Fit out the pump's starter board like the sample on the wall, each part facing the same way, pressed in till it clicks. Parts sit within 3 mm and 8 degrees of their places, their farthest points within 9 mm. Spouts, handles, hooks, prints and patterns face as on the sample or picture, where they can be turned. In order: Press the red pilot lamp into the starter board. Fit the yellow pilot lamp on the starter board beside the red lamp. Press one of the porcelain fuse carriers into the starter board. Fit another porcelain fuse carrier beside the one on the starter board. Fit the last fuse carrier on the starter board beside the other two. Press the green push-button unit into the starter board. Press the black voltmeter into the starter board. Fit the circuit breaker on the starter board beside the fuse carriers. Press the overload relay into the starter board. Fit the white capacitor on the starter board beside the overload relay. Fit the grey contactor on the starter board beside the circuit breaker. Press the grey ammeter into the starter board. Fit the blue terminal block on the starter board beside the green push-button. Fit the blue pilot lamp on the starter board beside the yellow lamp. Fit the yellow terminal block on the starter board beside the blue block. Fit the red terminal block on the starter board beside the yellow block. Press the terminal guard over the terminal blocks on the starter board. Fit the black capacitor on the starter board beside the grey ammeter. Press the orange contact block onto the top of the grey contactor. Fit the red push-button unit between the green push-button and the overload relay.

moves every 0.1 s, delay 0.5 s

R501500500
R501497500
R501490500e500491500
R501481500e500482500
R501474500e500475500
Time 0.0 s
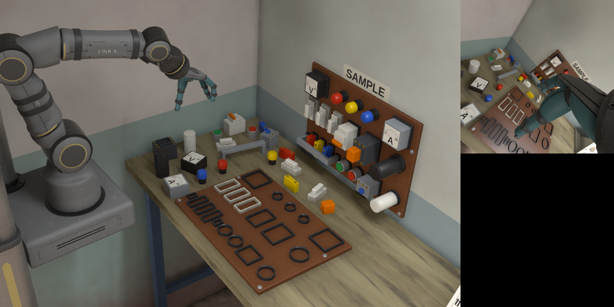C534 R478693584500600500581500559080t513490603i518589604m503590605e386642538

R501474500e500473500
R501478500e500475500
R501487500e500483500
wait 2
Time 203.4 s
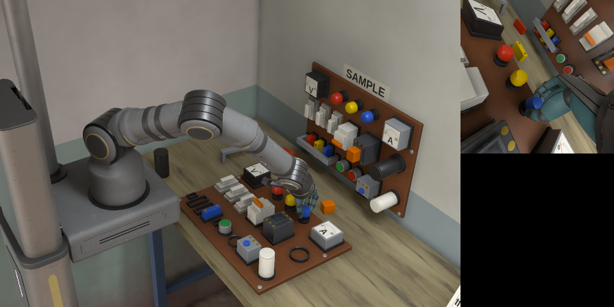C534 R551764562499600499557501582022t512520605i517555605m503555604e488662515

hold
hold
hold
R500503500t503529491i500484495m500492497
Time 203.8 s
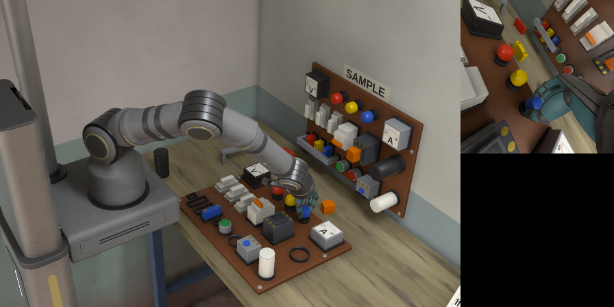C534 R551764562499600499557501582022t512519604i517554604m503554605e488663515

R500502500t501515497i500492498m500496499
R500499500t500499500i499500500m501500500
R500492500i500501500m500501500
R499483501t500499500i500502500m500502500
R499475506500501500500t500499500i500502500m500502500
R498473513500504500500t500497500i500503500m500503500
R497480528500508500500t500495500i500508500m500508500
R495488543500512500500
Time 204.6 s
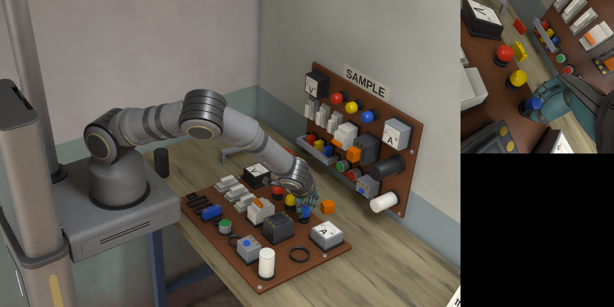C534 R551763562499600499557501582025t512517605i517555605m503555605e487662515

R493495556500516499500t501498500i501505500m500506500
R492500563500518499500t501500500
R491505564501519499500
R492509561501518499500t500501500
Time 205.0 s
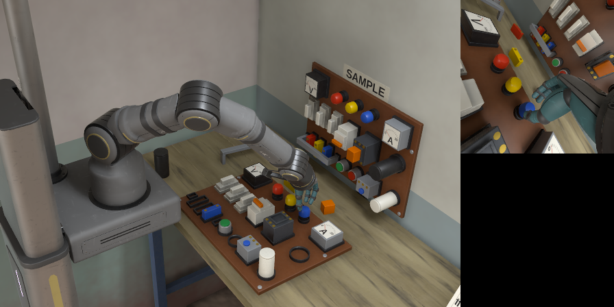C534 R550756564499600499559501581029t512516605i517558605m503557605e485657517

R494514551500515499500
R495518539500511499500
R497518524500507499500
R498515511
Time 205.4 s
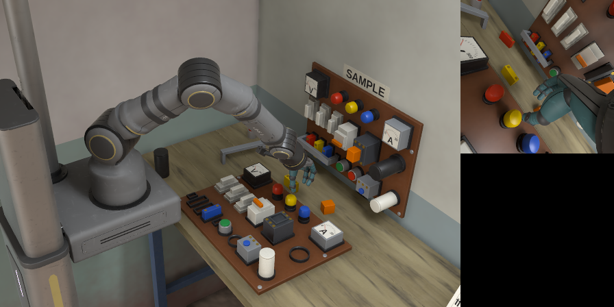C534 R548754580499600499571501570040t513512605i518565605m503565605e485651531

R500509503
R500505500
hold
hold
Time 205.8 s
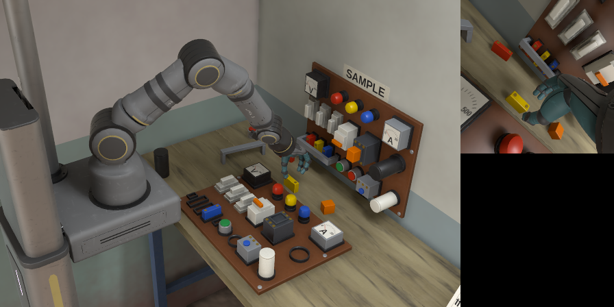C534 R546758599500600500583500555039t513513605i518565605m503565605e485651552

hold
R500504500500501500500t500503500i500498500m500497500
R500509500t500506500i500495500m500495500
R500513500m500495500
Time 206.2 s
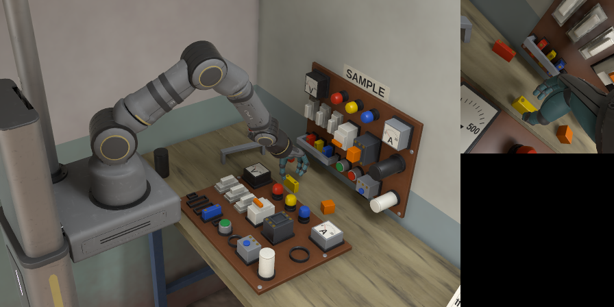C534 R546762602500600500585500553039t513513605i518565605m503565605e486654555

R500513500t500505500i500496500m500495500
R501509500t500505500i500496500m500495500
R500505499t500505500i500496500m500495500
Rt500505500i500496500m500495500
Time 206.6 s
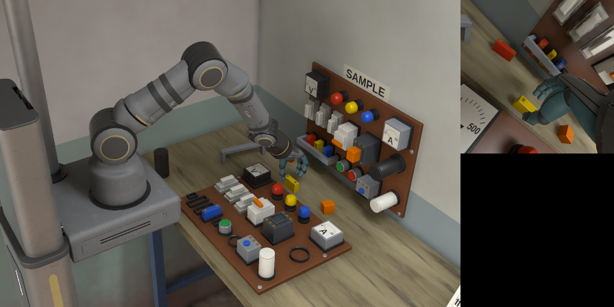C534 R545763602500600500585500552037t513514605i518564605m503564605e487654555

Rt500505500i500496500m500495500
R500500500t500505500i500496500m500495500
Rt500505500i500495500m500495500
Rt500501500i500495500m500499500
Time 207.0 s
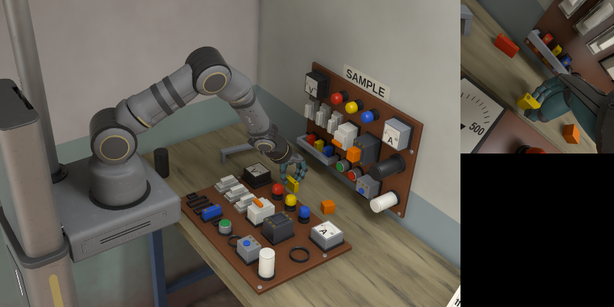C534 R546767602500600500585500552024t513521605i518558605m503558605e489657555

Ri500497500
Rt500508498i500497499m501497499
Rt501515495i499494497m501495498
Rt502520493i499491496m500493497
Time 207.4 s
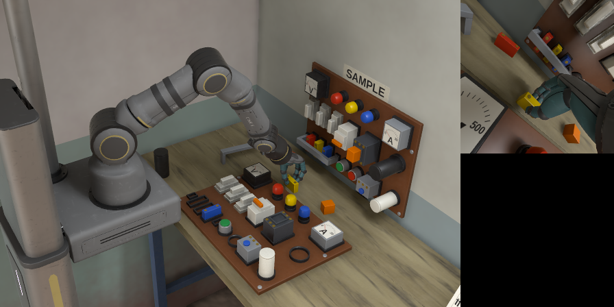C534 R545767602500600500585500552014t513526605i518553605m503552606e489658555

hold
R501496500t501517494i500490497m500493497
R501489500
R499479499500499500500
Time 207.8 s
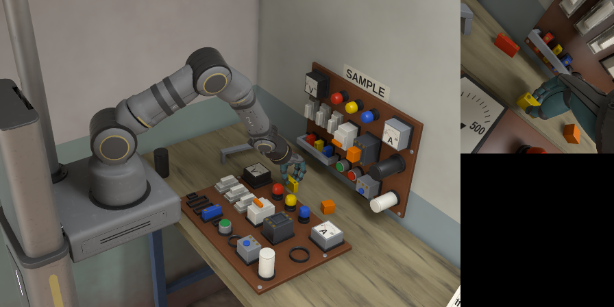C534 R545767602500600500585500552013t513526605i518551605m504551606e489658555

R496468498500496500500
R490464495500491500500
R483467491500484500500
R476475487499479500500
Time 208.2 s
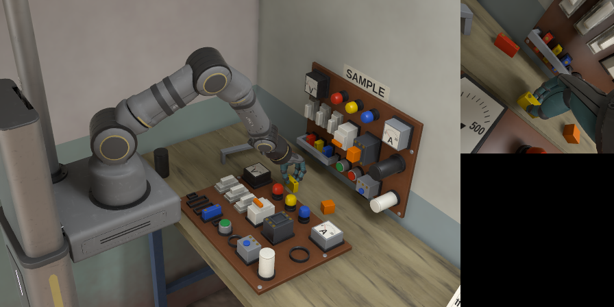C534 R546767602500600500585500552011t513528605i518552605m503551605e489657555

R471481485500477500500
R468486485500476500500
R467489484500476501500
R467491484500475500500
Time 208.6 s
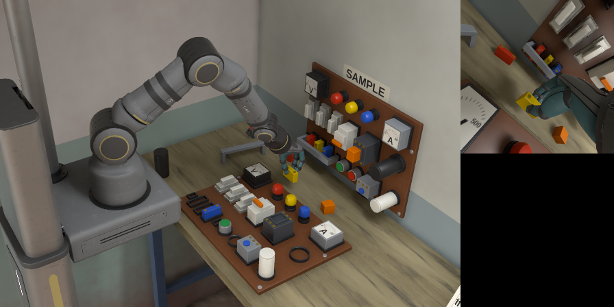C534 R544757601500600500582499557011t513528605i518552605m503551605e484651553

R466493484500475500500
R466495484500475500500
R465497483500476501500e490502468
R465498483500476501500e490502472
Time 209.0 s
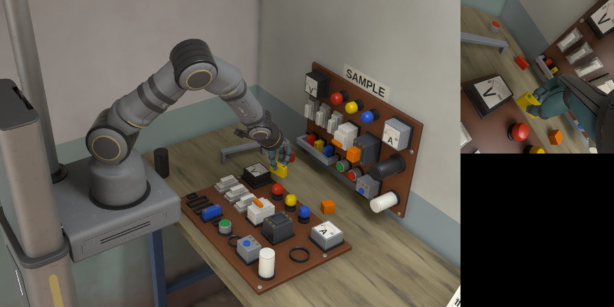C534 R534750596501600500564500577011t513528605i518551605m503551605e482646539

R465499484500476501500
R466500484500475501500
R466501484500476501500
R466502484500476501500
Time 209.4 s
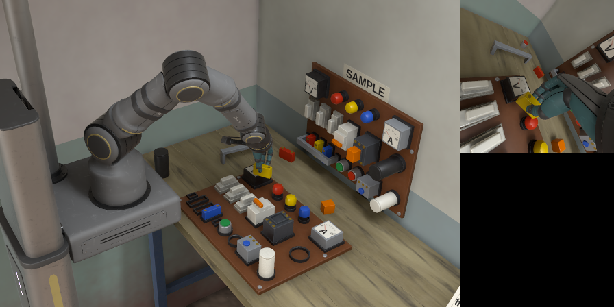C534 R522748590501600500539500592011t513528605i518551605m503551605e479645524

R466503483500476500500
R466505483500476500500
R466506484500476500500
R467509484500476501500
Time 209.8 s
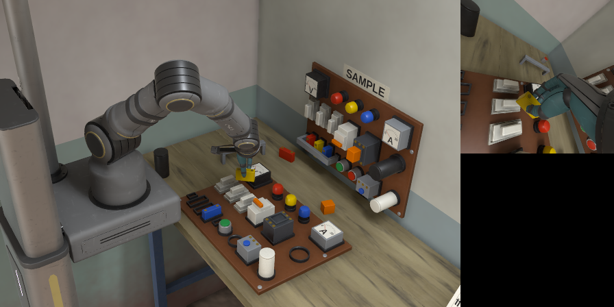C534 R510748585501600500511500599011t513528605i518551605m503551605e475646515

R468511485499475501500
R471516486499477501500
R475521488499480501500
R482523491500485500500
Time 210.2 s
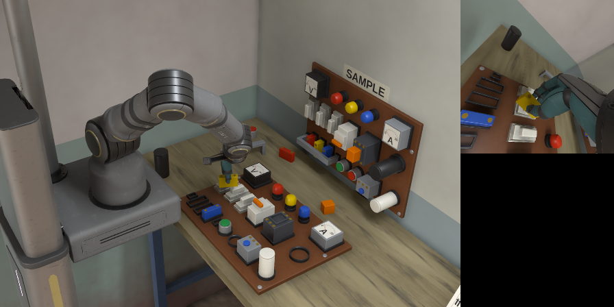C534 R496749578501600500479500598011t513528605i518551605m503551605e472648508

R490520495500491500500
R496514498
R500508500
hold
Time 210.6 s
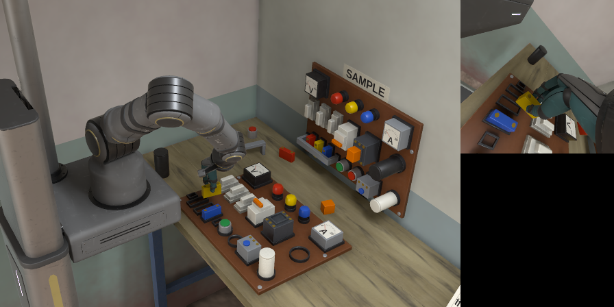C534 R487753574501600500455500589011t513528605i518551605m503551605e472649506

hold
hold
hold
R500501500501498502500
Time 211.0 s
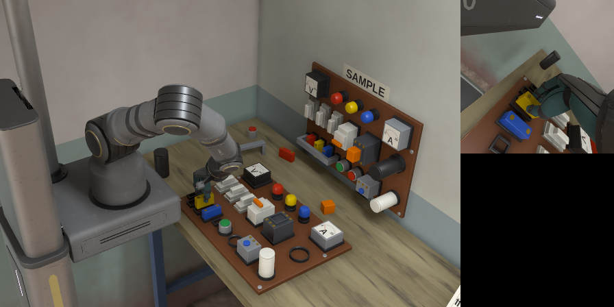C534 R483760572500600500446500584011t513528605i518551605m503551605e476654506

R500502499501495503500
R500504499
R501505499
R501506500
R501505500
R500504500
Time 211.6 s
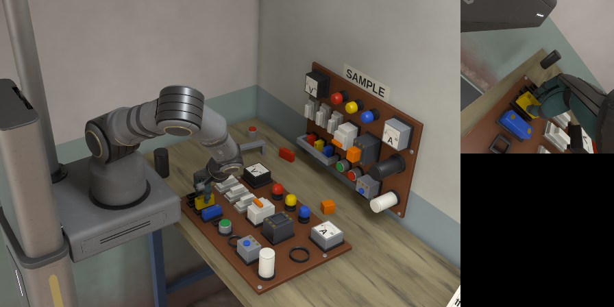C534 R483760572500600500446500584011t513528605i518551605m503551605e477655506

hold
hold
hold
Rt502519493i499488495m501492497
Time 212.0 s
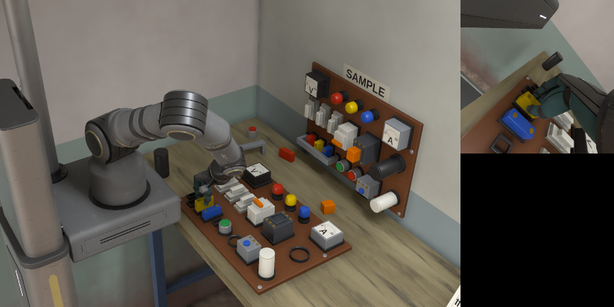C534 R483762572498600501442498582011t513528605i518552605m503551605e479657506

R501502500t503526489i499483493m501490496
R501504500t503527487i499483492m500489495
R501506500t503528487
R500507500
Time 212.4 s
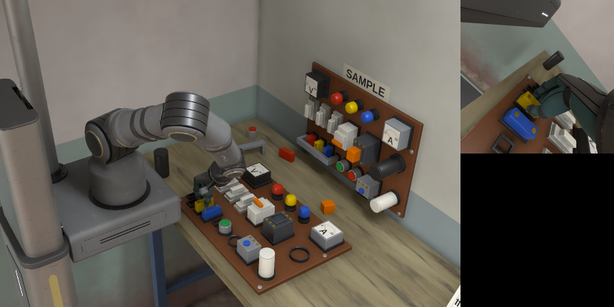C534 R483763572498600501442498582011t513528605i518552605m503551605e479658506

R501508500
R501510500
R501512500
R501514500
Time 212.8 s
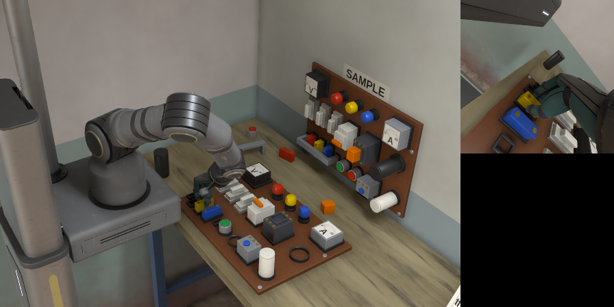C534 R483764572498600501442498582010t513528604i519551605m503551605e479658506

R501515500
R501500500
hold
hold
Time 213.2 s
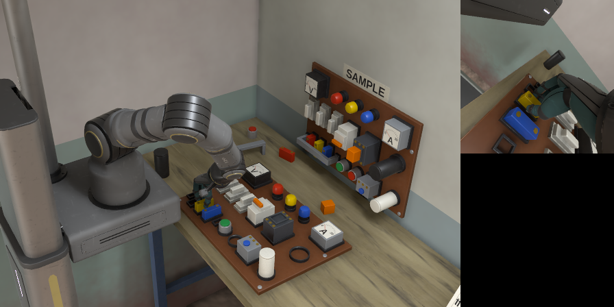C534 R483765572498600501442498582010t513528604i519551604m502550605e480659506

hold
hold
hold
R501500499t502521492i499489496m501493497
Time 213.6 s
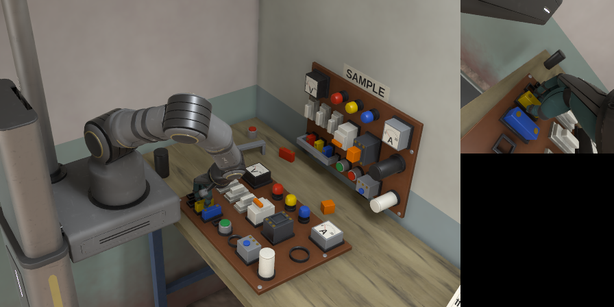C534 R483765572498600501442498582010t513528604i519551604m502550605e480659506

R501498499t500506498i500497499m500498499
R501491500t500499500i500501500m500501500
R501483501t500498500i500501500m500501500
R506478506500503500500t500498500i500501500m500501500
R511478513500507500500t500498500i500501500m500502500
R518484521500513500500t500493500i500507500m500506500
R523489528500518500500t500490500i499511500m500510500
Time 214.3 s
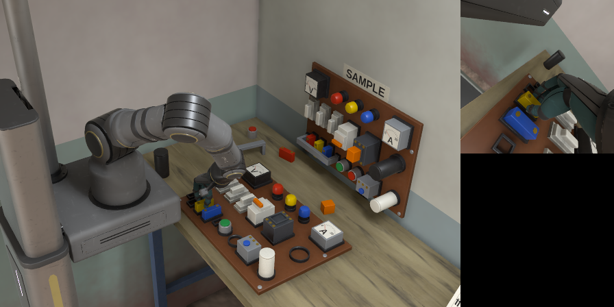C534 R483764572498600501442498582012t513527604i519552605m502552605e480659506

R526493531500521500500m501509500
R527495533501522500500i499504501
R527496533501523499500i500501501
R527497533500523499500
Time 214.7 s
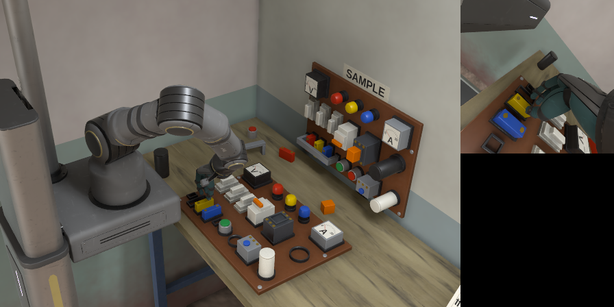C534 R486757574498600501446498584016t513525604i519554605m502554605e477655506

R527497533500523499500
R527497533500523499500
R527498533500523499500
R527498533500523499500
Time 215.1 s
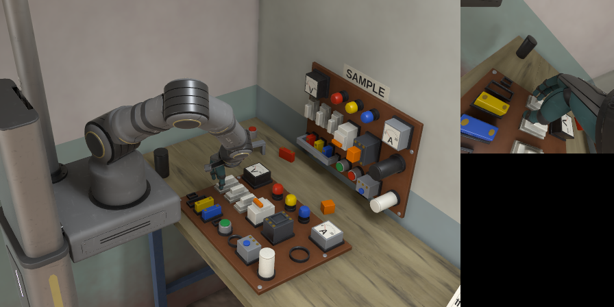C534 R494755585498600501468498595035t513516604i518564605m503563605e479653511

R527498533500523500500
R527498533500523500500
R527498533500523500500
R527499532500523499500
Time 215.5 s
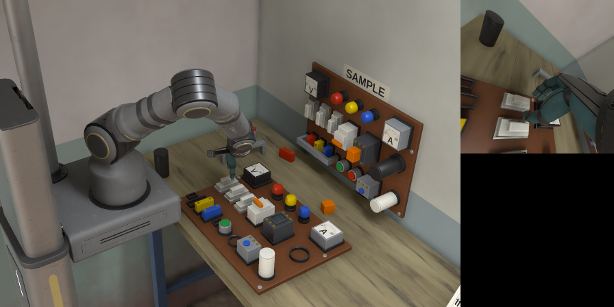C534 R504754596499600501495499600035t513515604i518563606m503564605e483652519

R527499532500523499500
R527500532500523499500
R527500533499523499500
R527501533499522500500
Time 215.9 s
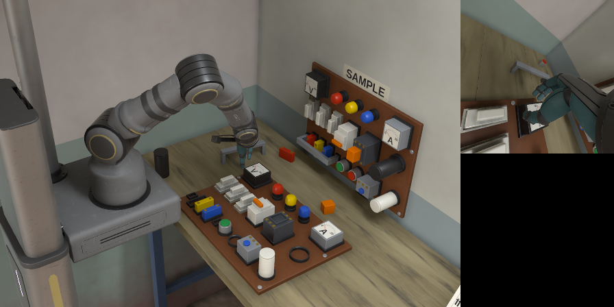C534 R513753608499600501523500597035t513515604i518563606m503564605e485650531

R527503533500520499500
R528507531500516499500
R530513528500510499500
R533517525
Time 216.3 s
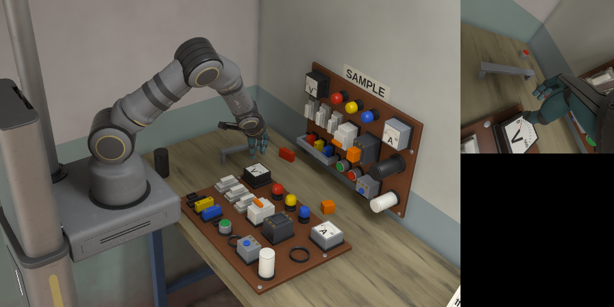C534 R522754619499600501549500587035t513515604i518563606m503564605e484649548

R533517521
R530515518
R523511514
R516507510
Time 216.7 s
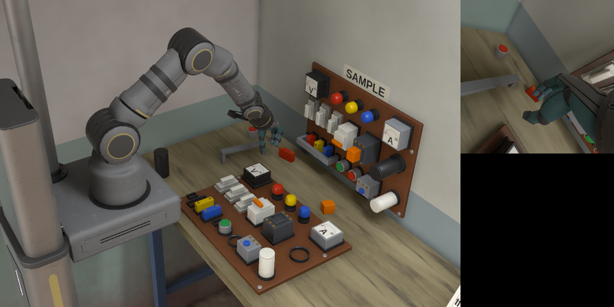C534 R533756631500600500568500574035t513515604i518563606m503564605e478653571

R509504505
hold
R501500500
hold
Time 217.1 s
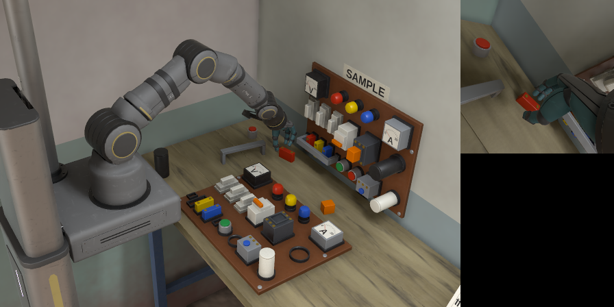C534 R542761638500600500569500573035t513515604i518563606m503564605e480662577

hold
hold
hold
R501499499
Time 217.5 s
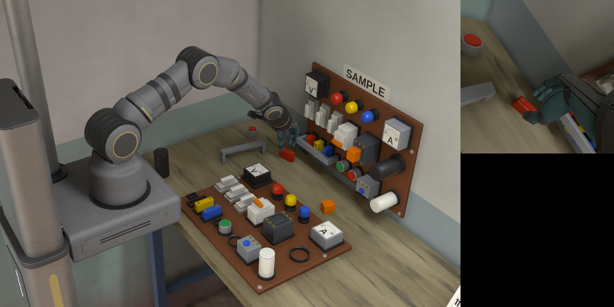C534 R545762640500600500568500573035t513515604i518563606m503564605e481667579

hold
hold
R500500499
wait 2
R500505499500501500500t500505500i500494500m500495500
R499510499500502500500
R499513499t499505500i500493499m500495500
R500512500t499504500i500493500m500495500
R500509500t500504500i500494500m500495500
Rt500504500i500495500m500495500
R500502499t500504500i500494500m500495500
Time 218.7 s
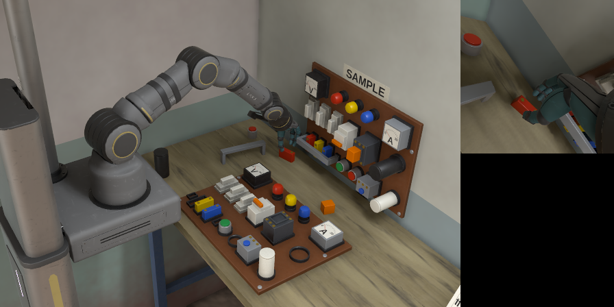C534 R545762639500600500569500573034t513516604i518562606m503563605e481667579

Rt500504500i500494500m500495500
Rt500499500i500497500m500495500
Rt500499500i499500499
Rt501507498i499494498m500499499
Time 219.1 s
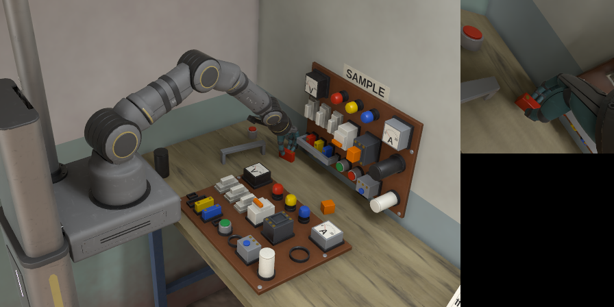C534 R545767639500600500570500572020t513522604i518554606m503556605e482670580

Rt501515496i499491497m500498498
R500500500t502519494i499488496m500497498
Rm500496498
hold
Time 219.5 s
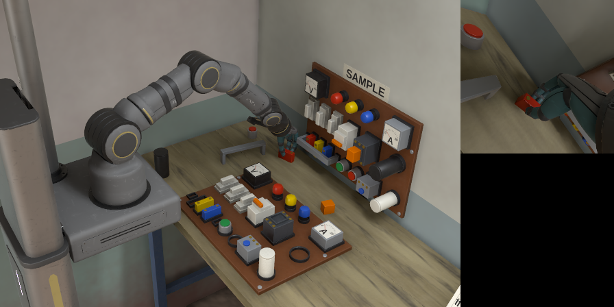C534 R545767639500600500570500572014t513524605i518549606m503551606e482670580

Ri500488495
R499497499
R497492498
R489485493
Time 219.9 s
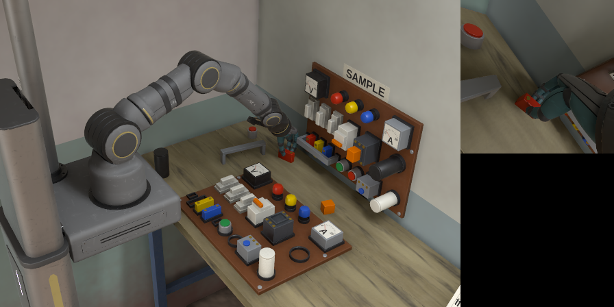C534 R545767639500600500570500572011t513525604i517549606m503550605e482670580

R478478485
R469474479
R466472477
R467473477500497500500
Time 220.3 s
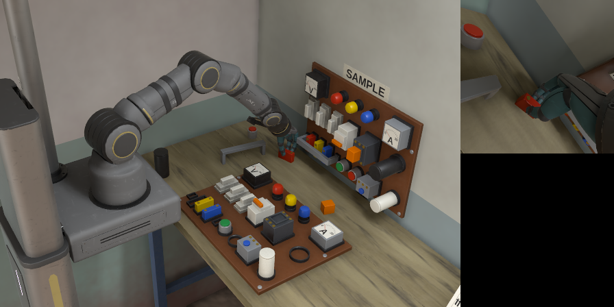C534 R545767639500600500570500572011t513525604i518548606m503550605e482670580

R472475477500492500500
R473479475499486501500
R472483472499481501500
R469487470500477501500
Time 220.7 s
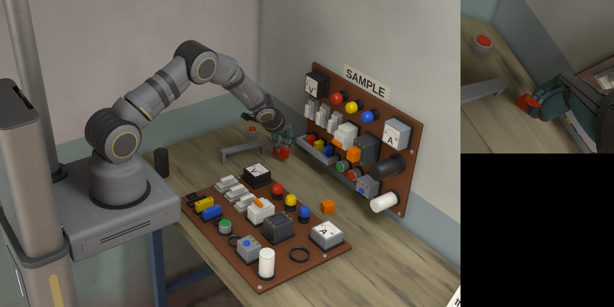C534 R539761635501600500570500571011t513525604i518548606m503550605e480660576

R467490468500476500500
R467492468500475500500
R467494468500475500500
R467496467500475501500
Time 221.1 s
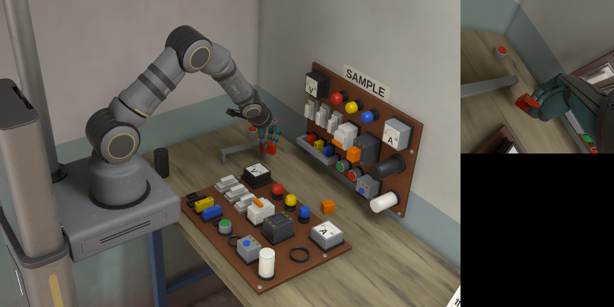C534 R529752628501600500564499576011t513525604i518548606m503550605e478649565

R466497467500475501500
R466498467500475501500e496502458
R466500467500475501500e494503462
R466501467500475501500e493503465
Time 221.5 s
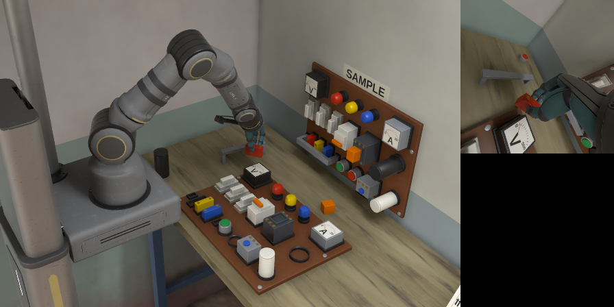C534 R516749616501600500538500592011t513525604i518548606m503550605e481644542

R467502468500475500500e492504468
R467504468500476500500e492505471
R467506468500476501500e492505475
R467508468500476501500
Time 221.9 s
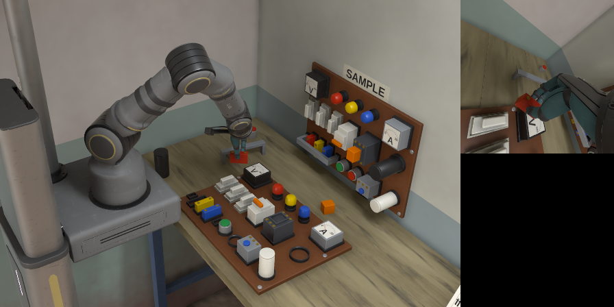C534 R506748606501600500514500599011t513525604i518548606m503550605e480645530

R468511469500476501500
R470516472500477501500
R475522476499480501500
R483523483499486500500
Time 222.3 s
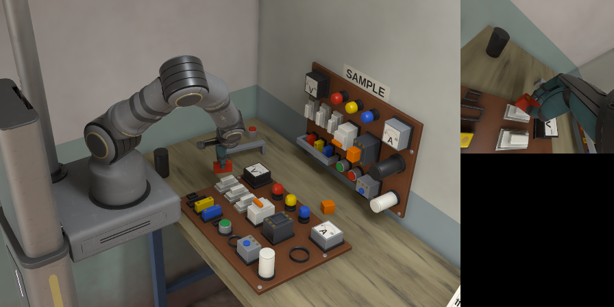C534 R493749593501600500481500598011t513525604i518548606m503550605e477646517

R491521491499492500500
R497515497
hold
R500503500500500500500
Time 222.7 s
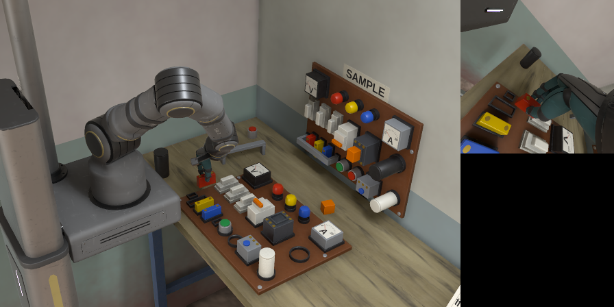C534 R483752584501600501457500590011t513525604i518548606m503550605e476648512

hold
hold
hold
hold
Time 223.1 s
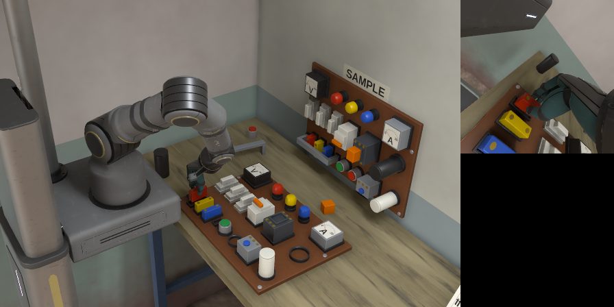C534 R478760580500600500446500584011t513525604i518548606m503550605e480653511

hold
R501499501
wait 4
R500501500501503501500
R500502501503506502500
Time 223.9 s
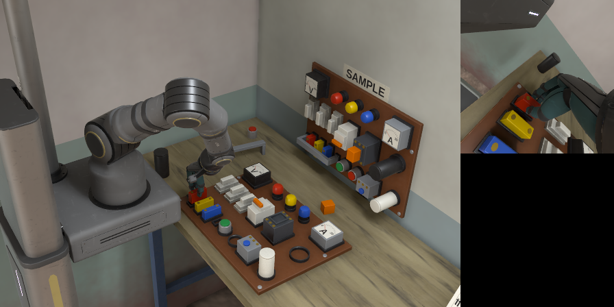C534 R478760580500600500446500584011t513525604i518548606m503550605e480653511

R500503500
R500505500
R500506500
R500506501
hold
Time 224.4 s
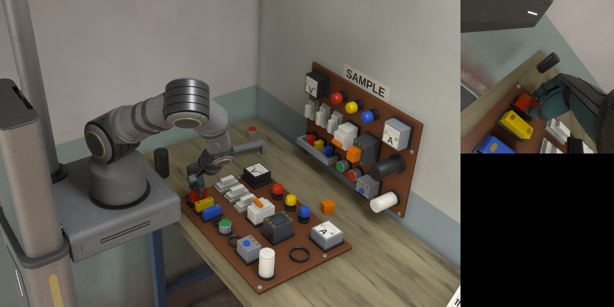C534 R478760580500600500447500585011t513525604i518548606m503550605e480653511

hold
hold
R500501499
hold
